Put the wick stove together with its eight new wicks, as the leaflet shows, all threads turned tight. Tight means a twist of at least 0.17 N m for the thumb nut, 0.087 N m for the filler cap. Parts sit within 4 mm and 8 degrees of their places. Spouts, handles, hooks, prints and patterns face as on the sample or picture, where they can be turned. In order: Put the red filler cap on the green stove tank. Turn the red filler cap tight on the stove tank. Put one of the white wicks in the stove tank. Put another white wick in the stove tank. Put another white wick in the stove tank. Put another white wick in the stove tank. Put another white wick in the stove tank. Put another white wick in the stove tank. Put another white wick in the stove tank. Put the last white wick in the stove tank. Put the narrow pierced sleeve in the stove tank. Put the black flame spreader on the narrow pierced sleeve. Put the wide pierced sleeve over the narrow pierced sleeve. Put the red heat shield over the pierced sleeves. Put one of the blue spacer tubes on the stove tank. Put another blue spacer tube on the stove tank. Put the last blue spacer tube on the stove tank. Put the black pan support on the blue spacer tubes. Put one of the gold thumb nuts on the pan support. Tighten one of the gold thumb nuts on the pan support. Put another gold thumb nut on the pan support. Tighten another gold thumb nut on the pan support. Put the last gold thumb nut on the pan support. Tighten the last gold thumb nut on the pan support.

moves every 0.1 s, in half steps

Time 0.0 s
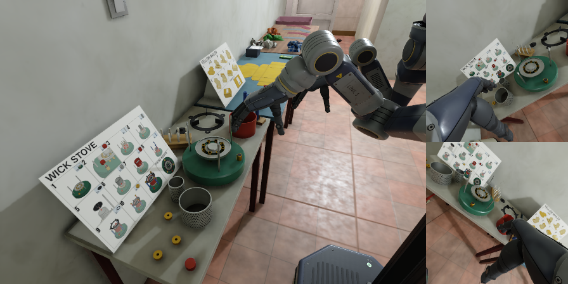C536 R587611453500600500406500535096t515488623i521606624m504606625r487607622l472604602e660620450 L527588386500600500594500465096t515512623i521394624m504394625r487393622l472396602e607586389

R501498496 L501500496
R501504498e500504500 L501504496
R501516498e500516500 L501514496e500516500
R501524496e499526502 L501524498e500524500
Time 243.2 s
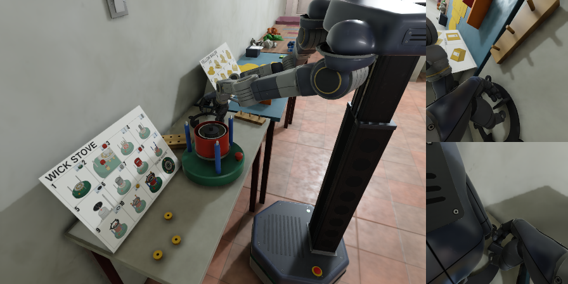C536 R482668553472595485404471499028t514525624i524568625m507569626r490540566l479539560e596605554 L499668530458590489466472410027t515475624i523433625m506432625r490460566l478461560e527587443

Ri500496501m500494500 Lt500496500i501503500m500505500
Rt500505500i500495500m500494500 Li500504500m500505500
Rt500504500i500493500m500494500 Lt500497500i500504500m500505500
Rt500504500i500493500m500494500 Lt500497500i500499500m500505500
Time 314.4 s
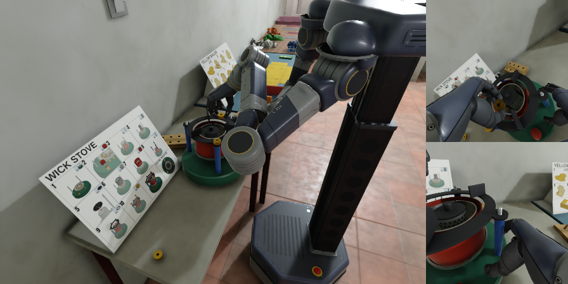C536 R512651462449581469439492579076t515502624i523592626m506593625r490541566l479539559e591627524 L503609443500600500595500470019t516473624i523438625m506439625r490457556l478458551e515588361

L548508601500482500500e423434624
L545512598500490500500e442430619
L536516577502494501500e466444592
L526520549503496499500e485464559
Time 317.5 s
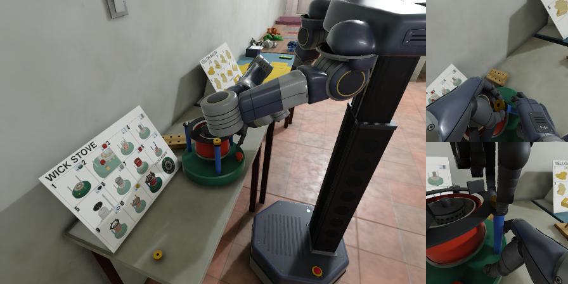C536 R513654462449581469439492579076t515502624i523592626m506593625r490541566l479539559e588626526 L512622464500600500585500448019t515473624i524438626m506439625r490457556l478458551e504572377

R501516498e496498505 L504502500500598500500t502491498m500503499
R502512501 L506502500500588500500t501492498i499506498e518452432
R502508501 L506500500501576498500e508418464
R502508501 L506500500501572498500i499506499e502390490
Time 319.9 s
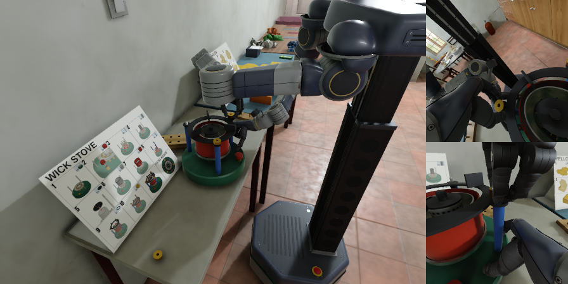C536 R512657462449580468440493579076t517501624i523592626m506593625r490541566l479539559e588625527 L513622464500600500403500526022t515475625i524438626m506439625r490457557l479459552e501563401

Rt486502498 L499500497502482501500t501503500i500497500m500497500
Rt485502498 L498500499501452503500t501504500i500495500m500496500e498504456
L498500499499418502500i500494500m500493500r500502503l500502502e500504423
L499500497500402500500t499500500r500501503l501503503
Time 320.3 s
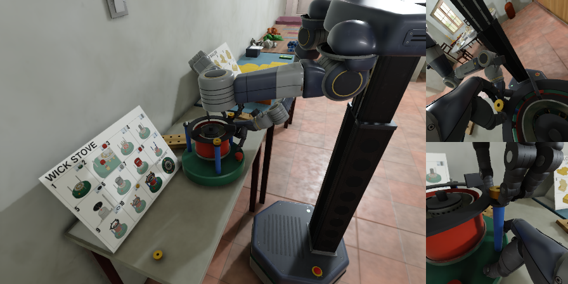C536 R512657462449580468440493579076t516501624i523592626m506593625r490541566l479539559e588626526 L513622464499600499401499489031t516479625i524432626m506434625r490458558l479459552e500564391

L501498498503398499500t499498500r500503504l500501505e514506400
Rt485503499m499498501 L501498498502398501500r500503504l500500504
L501500498500400500500l500500502e523480410
Rm499498500 L502500501501406498500t500499500r500500502l500500502
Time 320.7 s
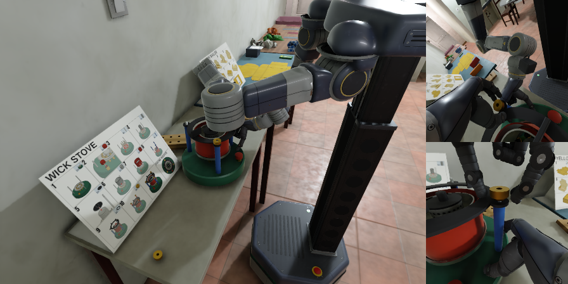C536 R512657462449580468440493579076t515502624i523592626m506593626r490541566l479539559e588625527 L513622463500600499437499422032t515477625i524430626m506430625r490461563l478461557e504563370

L499498502502412501500e517442451
L500498500502422501500r500499502l501500502e512418475
L502500501500436500500
L502500501500444500500
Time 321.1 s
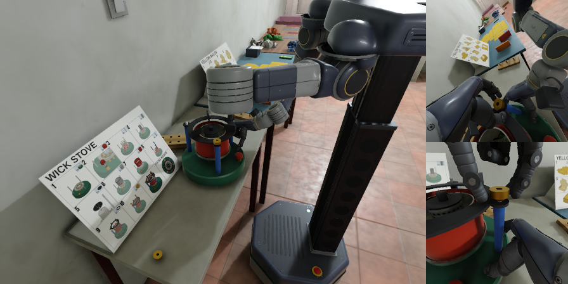C536 R512657462449580468440494579076t515501624i523592626m506593625r490541566l479539559e588625527 L512622463499600499486499401032t515477625i524430626m506430625r490460565l479461559e507548364

Rm500497500 L502498501501446498500r500499501e503462508
L504500501501444498500e498522495
Rt485502499 L502500501500440500500e492554499
L497498501500436500500
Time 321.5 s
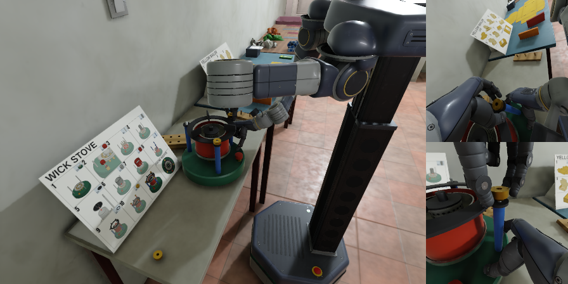C536 R512657462449580467439494579076t515501624i523592626m506592625r490541566l479539559e588625527 L513622463501600499533499406032t515477625i524430626m506430625r490460566l479461560e506548365

Rm499498500 L497498501500426500500
L499500502499410502500e474550567
L499500502499400502500e472536599
L501498503499398502500
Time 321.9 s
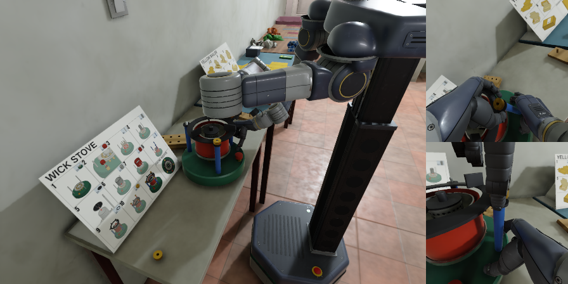C536 R512657462449580467439494579075t515502625i523592626m506592625r490541566l479539559e588626527 L513622463501600500584499446032t515477625i524430626m506430625r490460566l479461560e502558378

Rt485501498m499499500 L499498502499422502500
L502500501499464502500
hold
Rt485502498m499500501 L501500496498498499500
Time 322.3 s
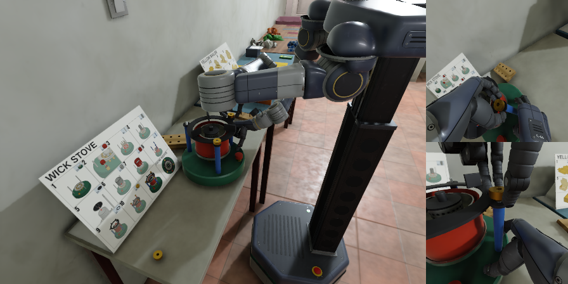C536 R512657462449580467439494579075t515501625i523592626m506591625r490541566l479539559e588626527 L513621464499600501598501479032t515477625i524430626m506430625r490460566l479461560e500562390

hold
Rt485501497m499500500
hold
hold
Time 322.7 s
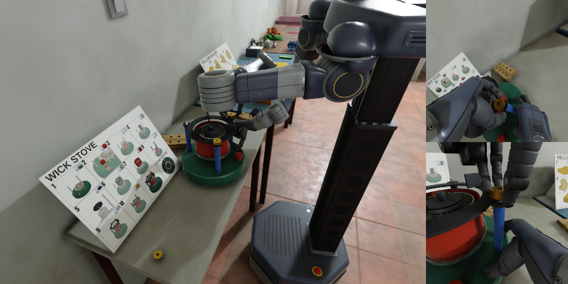C536 R512657461449580467439494579076t515501624i523592626m506592625r490541566l479539559e588626527 L513622463500600500598500479032t515477625i524430626m506430625r490460566l479461560e500562390

Rt486502499m499501501 L499502502
Rt486503499
hold
Rt486501499 L502500501
hold
Rm499501500 Lt500495500i499505500m500504500
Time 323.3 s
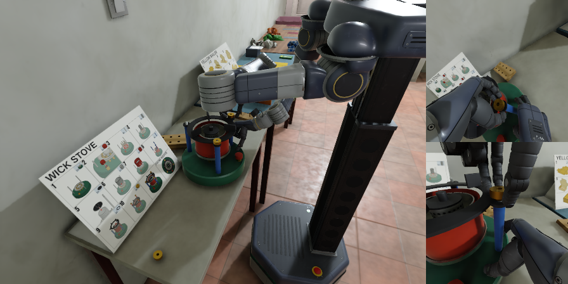C536 R512657461449580467439494579075t515502624i523592626m506592626r490541566l479539559e588626527 L513622464500600500598500479032t515477625i524430626m506430625r490460566l479461560e500562390

L500500500500504500500t500494500i499506500m500505500e500488496
L500500500500508500500t500494500i500506500m500505500e500492489
L502498501500510500500t500499500i500501500m500501500e500494489
L503500499500510500500t500494498i500502499m500501499r500500499l500500499
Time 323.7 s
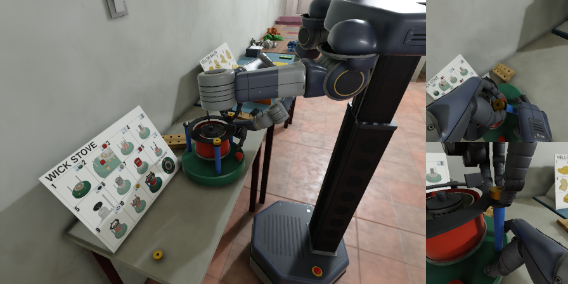C536 R512657461449580467439494579075t515502624i523592626m506592625r490541566l479539559e588625527 L513622464500600500597500474023t515473625i524435626m506435625r490460566l479461560e500561389

Rt486500498 L501500498500508500500t500492498i499504499m500502499r500500497l500500497
L500500500500514500500t500493498
L500500500500548500500t500493498i499506498m500504499r500500497l501500497
Rt487500499 L500500500500584500500m500503499r500500497e516472405
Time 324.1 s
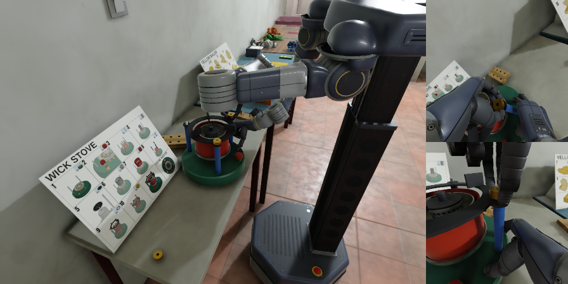C536 R512657462449580467439494579075t515501624i523592626m506592625r490541566l479539559e588625527 L513622464500600499590500456021t515472624i523436626m506435625r490460563l479461556e501560382

L503498499500596500500i500504499l500499498
Rm499502501 L503500499501594498500r500500497l500500498e526452422
Rm499502500 L502500501503580499500e522442451
L502498501503562499500i499505499r499499498l500499498e515442478
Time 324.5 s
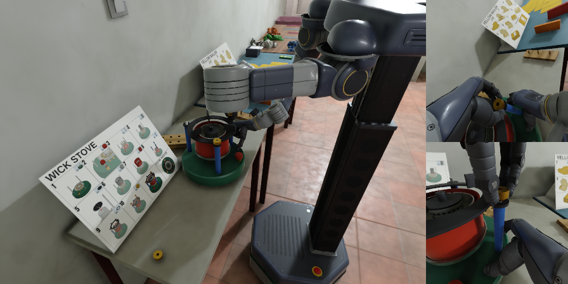C536 R512657462449580467439494579075t515502625i523592626m506592625r490541566l479539559e588625527 L513622463500600499541499409021t515471624i524435626m506435625r491460559l479461554e506549366

L502498501501554498500
Rt487499498 L500498500500554500500
L500498500500554500500r500499499l500499499e500510494
L500500500500554500500e497538492
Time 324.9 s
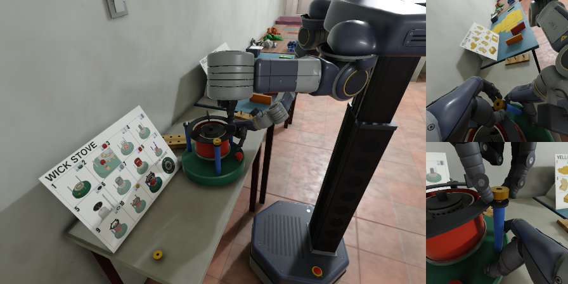C536 R512657462449580467439494579076t515501624i523592626m506592625r490541566l479539559e588625527 L512622463500600499501499400021t515471624i523435626m506436625r490459558l478459552e507544365

L502500501502554501500
Rt488499499 L502498501500562500500
L502498501500580500500e486562531
L502500501500594500500
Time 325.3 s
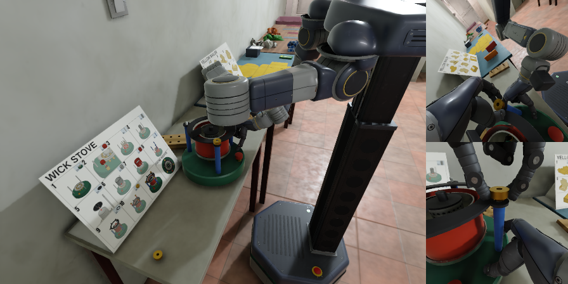C536 R512657462449580467439494579076t515502624i523592626m506593625r490541566l479539559e588625527 L512622463500600500453500412021t515472624i523436626m506436625r490458557l478459552e505558367

Rm500501501 L502498501500600500500e478532573
L502498501500602500500
L502498501499602502500e483506598
L502498501499602502500e489492605
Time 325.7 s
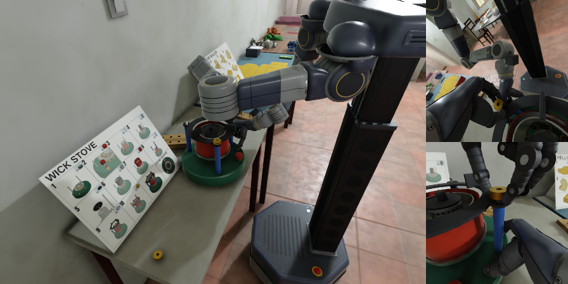C536 R512657462449580467439494579076t516501625i523592626m507592625r490541566l479539559e588625527 L512622464500600500405500469021t515472624i523436626m506436625r490458557l478459552e501563385

L502500501499602502500
Rt488499498m499501500 L503498499500588500500e500488586
L503498499499550502500
L503498499499516502500
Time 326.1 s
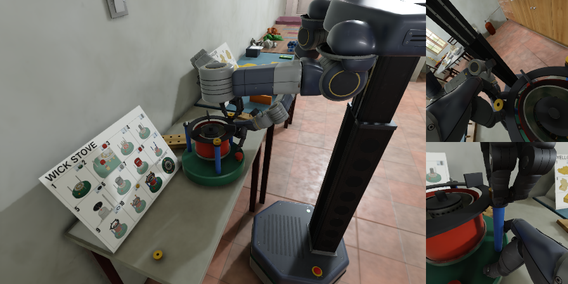C536 R512657462449580467439494579076t516501624i523592626m507593625r490541566l479539559e588625527 L512622464501600501404501527021t516472624i523436626m506436625r490458557l478459552e501561402

Rt488500499
hold
L502498501499498502500t499495499i500503499m500501500
L502498501499492502500t500499500i500501500m500501500
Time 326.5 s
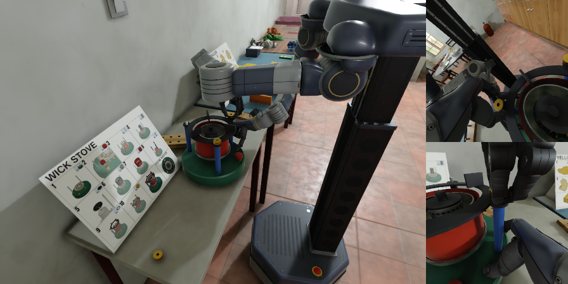C536 R512657462449580467439494579076t516501624i523592626m507593625r490541566l479539559e588625527 L512622464501600500404501529021t516472624i523436626m506436625r490458557l478459552e501561402

Rt489500499m498501501 L503498499499488502500t500501500i500499500m500499500
L501498498499486502500t500502500i500497500m500497500
L501500498500476500500t500503500i500496500m500495500
L500502500500442500500t500503500i500496500e499502444
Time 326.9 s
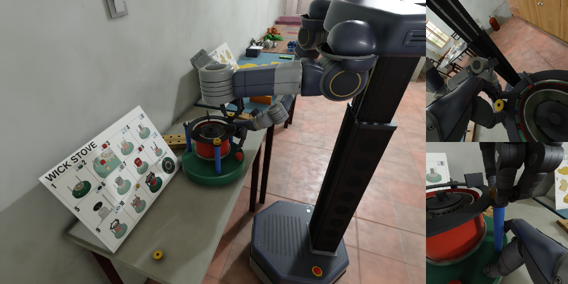C536 R512657462449580467439493579076t516501624i523592626m506593626r490541566l479539559e588625527 L513622464500600500401500517027t516476625i524433626m506434625r490458557l478459552e500562399

L499500497499412502500
Rm498501500 L500498496499400502500t500501500i500497500m500499500r500500501l500501501e508504398
L501500498502398501500t500499500i500498500m500499500r500502503l501502503
L500500500502398501500t499499500i500499500r500501506l501502503e520490405
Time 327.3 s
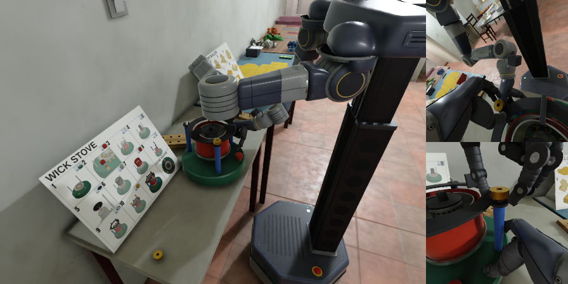C536 R512657462449580467439493579076t516501624i523592626m506593626r490541566l479539559e588626527 L513622464499600499415499447032t516477625i524430626m506431625r490459559l478460553e502563379

Rm498500500 L500500500500400500500l501501505
L500500500500404500500m500499501r500500504l500500504e521454435
L500500500502410501500e517418464
L500498500502428501500m500499500r500500502l500500502e512406492
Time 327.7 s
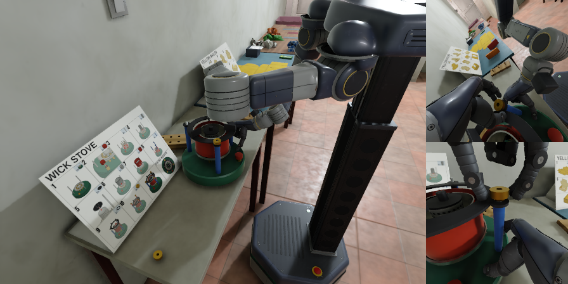C536 R512657462449580467439494579076t516501624i523592626m506593625r490541566l479539559e588625527 L512622463499600499473499404032t515477625i524429626m506430626r490460565l478461558e506551365

L502498501503444499500
Rm499499500 L502500501501452498500
L502500501500454500500e505446526
L504500500500452500500e499496504
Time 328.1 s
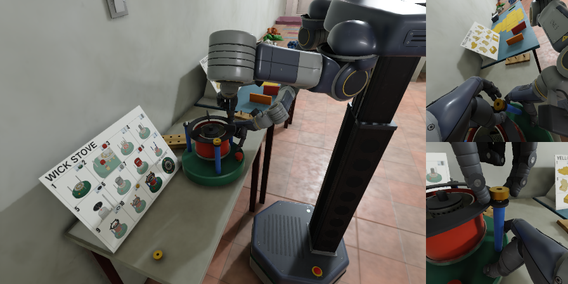C536 R512657462449580467439494579076t516501624i523592626m506593625r490541566l479539559e588625527 L512622463500600499512499401032t515477625i524429626m506430625r490460566l479461559e508535369

L504500500501448498500e491554486
L499500502500442500500e485582490
Rt489500500 L497498501499438502500
L497498501499424502500
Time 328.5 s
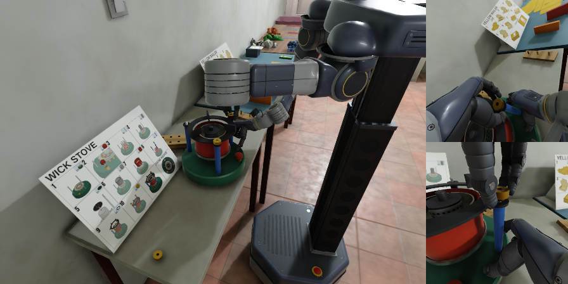C536 R512657462449580467439494579076t516501624i523592626m506593625r490541566l479539559e588625527 L513622463500600499552499415032t515477625i524429626m506430625r490460566l479461559e505549368

L499500502500406500500e473544580
L501500503502398501500
L500500500499406502500e483532609
L503500499497442501500
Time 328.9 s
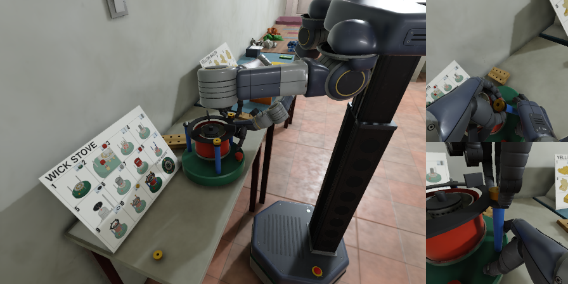C536 R512657462449580467439494579076t516501625i523592626m506592625r490541566l479539559e588625527 L513622464500600501593500462032t515477625i524429626m506430625r490460566l479461559e500558387

Rt489499498
L501500498500496500500
hold
hold
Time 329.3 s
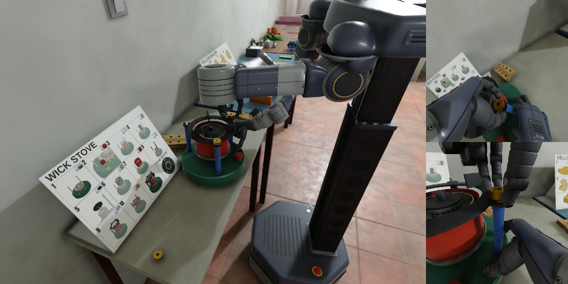C536 R512657462449580467439494579076t516501624i523592626m506592625r490541566l479539559e588626527 L513622464500600501598500479032t515477625i524429626m506430625r490460566l479461559e500558391

Rt490500499 L500500500498504499500t500495500i500505500m500504500
L500500500498508499500t500494500i500506500m500505500
R503516499 L500500500500510500500t500494500i500506500m500505500
Rm499499501 L501500498500510500500t500499500i500505500m500505500
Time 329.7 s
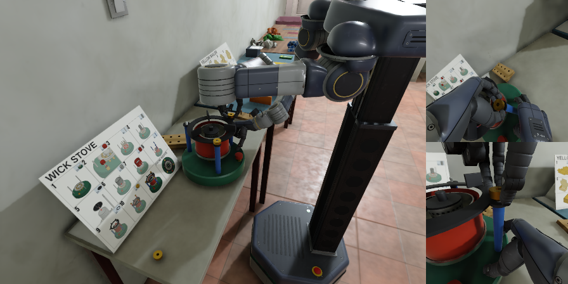C536 R512657462449580467439494579076t516501624i523592626m506592625r490541566l479539559e588626527 L513622464500600500597500474023t515472625i524435626m506434625r490460566l479461559e500558390

L501500498500508500500t500497499i500502499m500501500
L501500498500516500500t500492498i499504499m500502499r500500498l500500498
L503500499500550500500r500500497l501500497e506482440
L501500498500582500500t500491498i499505499m500503499r500500497e516468405
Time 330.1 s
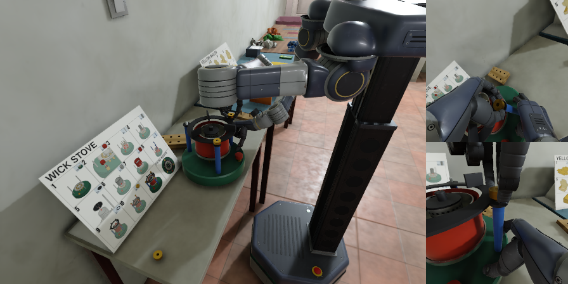C536 R512657462449580468439493579077t517500624i523592626m507592625r490541566l479539559e588626527 L513622464500600499589500455021t515471625i523435626m506435625r490460564l479461558e501556383

L501500498500594500500t501492498r500500497l501499497
Rt490501499 L503500499501594498500r500500497e528456425
L501500498501578498500r500500497l500500498e523446453
L500500500503560499500r500500497l500500498e516440481
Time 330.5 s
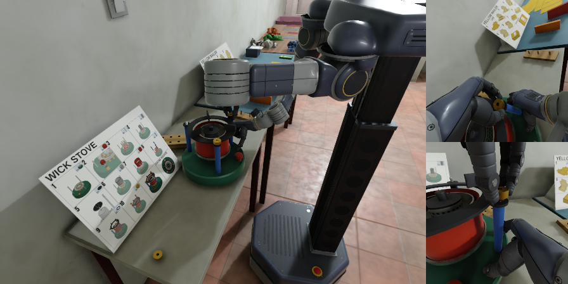C536 R512657462449580468439493579076t516501624i523592626m506592625r490541566l479539559e588625527 L513622463500600499542499409021t515471624i524435626m506435625r490460560l479460555e506546367

Rm499500500 L502500501503550499500
L500500500500548500500
L500500500500550500500r500499499l500499499
Rt489501500 L500500500500552500500e497536492
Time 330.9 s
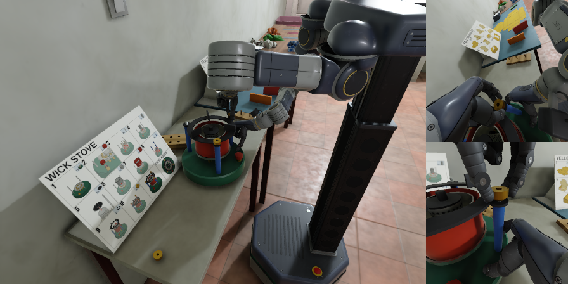C536 R512657462449580468439493579076t516501624i523592626m506593625r490541566l479539559e588625527 L513622463500600499509499400021t515471624i523435626m506435625r490460559l479460553e507541366

L500500500500552500500
L502500501502554501500t499492498r499499499
Rm498499501 L502500501500568500500e489568511
L502500501500586500500
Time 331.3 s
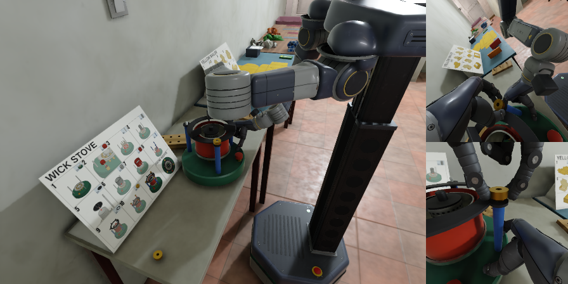C536 R513657462449580467439494579076t516502625i523592626m506593625r490541566l479539559e588625527 L512622463500600500461500408021t515471624i523435626m506435625r490458557l478459552e506555366

L501500503500598500500e478550567
L502500501500602500500e477526586
Rt490500498m499499500 L502500501499602502500
L502500501499602502500e485502604
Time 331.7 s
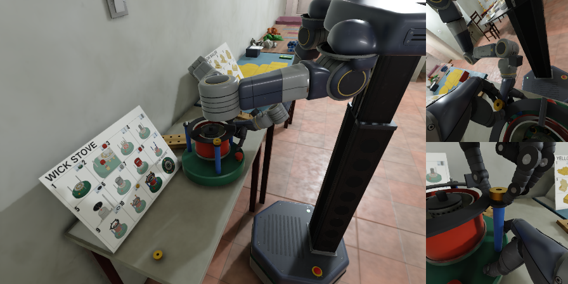C536 R512657462449580468439493579076t516501625i523592626m506592625r490541566l479539559e588625527 L512622463500600500408500460021t515471624i523436626m506435625r490458557l478459552e501563382

L502500501499602502500e491490604
L502500501499602502500
Rt490502500 L502498501499572502500e502488572
L502498501497530501500
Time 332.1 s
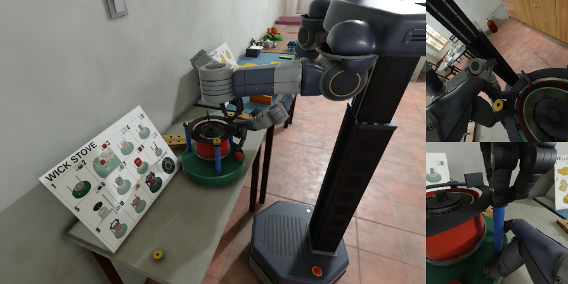C536 R512657462449580468439493579077t516500624i523592626m506592625r490541566l479539559e588625527 L512622464501600500404501527021t515472624i523436626m506436625r490458557l478459552e501561401

Rt489502500
hold
Lt500493498i500504499m500501499
L502500501501496503500t500497500i500502500m500501500
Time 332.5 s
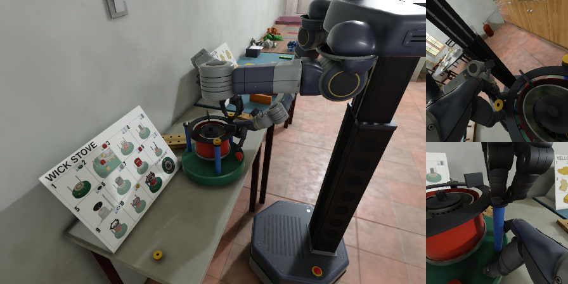C536 R512657462449580467439494579076t516501624i523592626m506592625r490541566l479539559e588625527 L512622463501600500405501530021t515472625i523436626m506436625r490458557l478459552e501560402

L502500501501490503500t500501500i500499500m500499500
L502498501499486502500t500502500i499498500m500498500
L502500501499484502500t500503500i499497500m500497500
L501500498500460500500t500503500i500496500m500496500
